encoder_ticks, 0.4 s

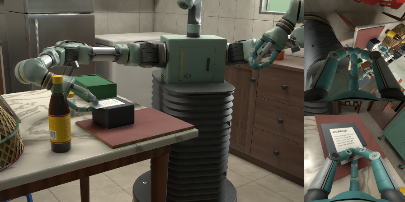R joints 113 77 -120 62 -61 120 143, 426 -470 97, 10 88 -46, 95 -22 -21, 6, tips 0 -8 148, 8 4 147, -14 8 148. L joints 117 43 -88 97 -75 89 2, 465 97 230, 0 -60 -80, 87 -40 30, 0, tips 0 7 146, 7 -4 147, -7 -5 147. Torso joints 137. Base. Camera 1652 -496 453, -94 18 -27, 18 98 2
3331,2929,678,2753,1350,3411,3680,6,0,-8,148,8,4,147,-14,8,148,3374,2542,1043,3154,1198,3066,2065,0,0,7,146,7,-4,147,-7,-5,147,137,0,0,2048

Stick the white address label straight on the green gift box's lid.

3329,2928,677,2752,1352,3406,3679,0,0,6,140,-7,-4,137,4,-2,137,3373,2541,1042,3153,1197,3066,2065,0,0,3,145,2,-2,144,-2,-2,144,137,0,0,2048
